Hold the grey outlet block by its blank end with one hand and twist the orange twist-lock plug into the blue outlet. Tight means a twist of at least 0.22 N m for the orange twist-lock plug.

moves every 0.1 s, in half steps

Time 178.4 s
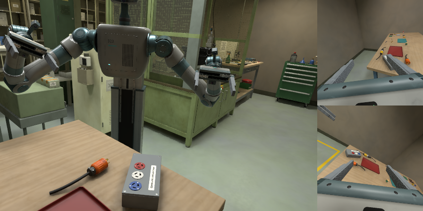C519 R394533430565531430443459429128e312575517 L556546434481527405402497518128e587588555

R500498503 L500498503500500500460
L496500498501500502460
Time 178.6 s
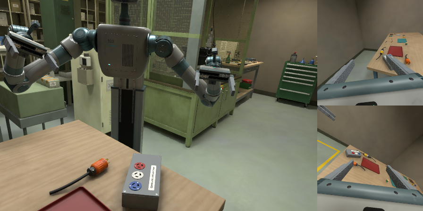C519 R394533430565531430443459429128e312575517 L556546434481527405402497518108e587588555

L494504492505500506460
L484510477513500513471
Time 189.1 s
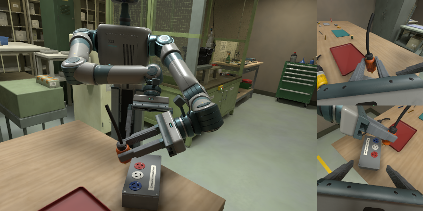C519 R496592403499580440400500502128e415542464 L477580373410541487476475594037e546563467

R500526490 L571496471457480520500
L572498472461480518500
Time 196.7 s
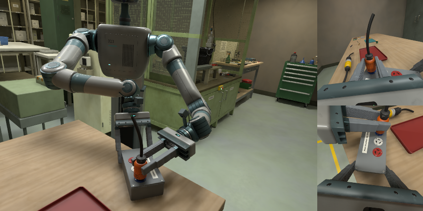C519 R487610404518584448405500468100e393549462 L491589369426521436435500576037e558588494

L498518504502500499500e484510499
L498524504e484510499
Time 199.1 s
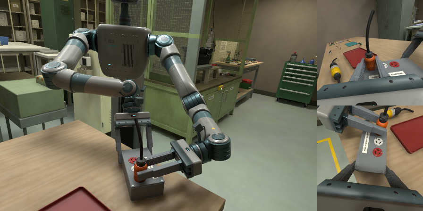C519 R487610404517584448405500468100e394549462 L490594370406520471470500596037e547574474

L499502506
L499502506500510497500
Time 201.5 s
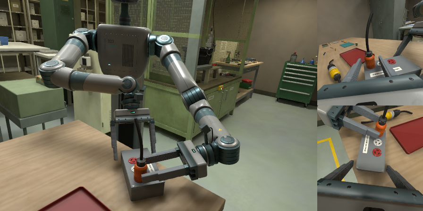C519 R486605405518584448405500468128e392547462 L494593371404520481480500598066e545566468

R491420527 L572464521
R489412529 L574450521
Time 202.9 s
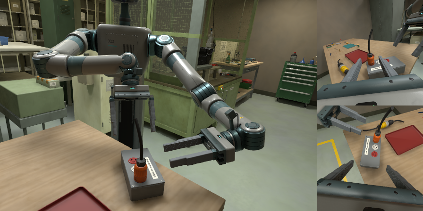C519 R484586411518584449405500468128e389537459 L511582374404520481480500598066e556561471

hold
hold
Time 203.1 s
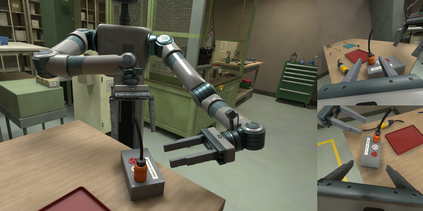C519 R484586411518584449405500468128e389537459 L511582374404520481480500598066e556561471

done
